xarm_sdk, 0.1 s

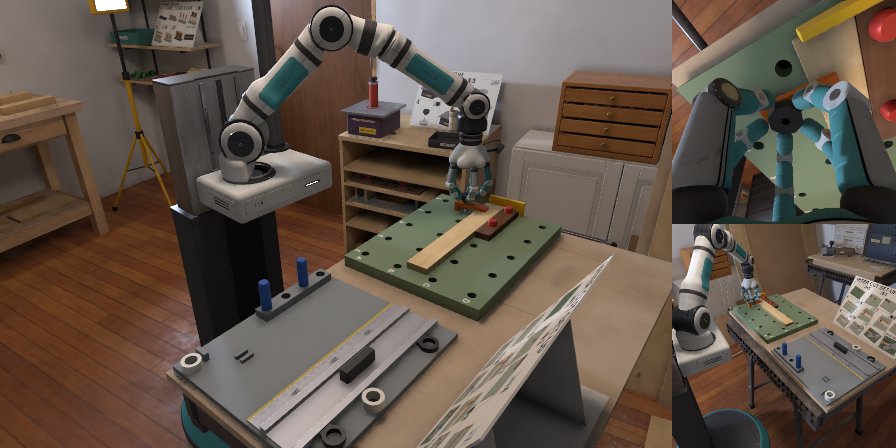R 474 431 943, 0 0 -100, 23 -97 0, 36, tips 0 -27 146, 26 -8 146, 15 22 146, -14 20 145, -25 -6 146. Base. Camera 1155 -700 1523, -65 60 -46, 70 72 -5
arm.set_servo_cartesian([474.5, 430.7, 943.5, 179.7, 0.0, 13.5])
arm.set_gripper_position(195)
arm.move_thumb(0.0, -27.4, 145.7)
arm.move_index(25.7, -8.1, 145.8)
arm.move_middle(14.6, 21.8, 145.5)
arm.move_ring(-13.9, 20.5, 145.3)
arm.move_little(-24.8, -6.1, 145.5)
base.move(0.0, 0.0, 0.0)

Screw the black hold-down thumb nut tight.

arm.set_servo_cartesian([475.4, 430.7, 943.2, 179.7, 0.0, 39.0])
arm.set_gripper_position(190)
arm.move_thumb(0.0, -26.1, 145.5)
arm.move_index(25.5, -8.1, 145.8)
arm.move_middle(14.8, 20.7, 145.2)
arm.move_ring(-14.1, 20.9, 145.2)
arm.move_little(-25.1, -6.1, 145.5)
